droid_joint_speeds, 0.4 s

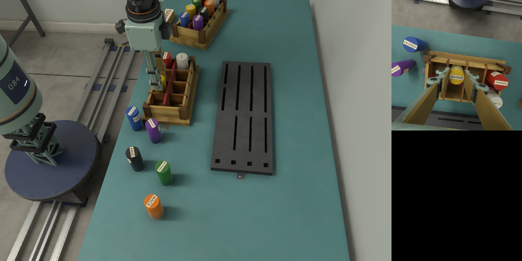R joints 1 38 116 0 26 -3, 711 -16 85, 0 0 -100, -1 100 0, 38. Torso joints 156. Camera 968 -684 775, -13 56 -82, 99 14 -5

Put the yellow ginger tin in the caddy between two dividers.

[0.00, 0.00, 0.00, 0.00, 0.01, 0.00, 0.70, 0.000]
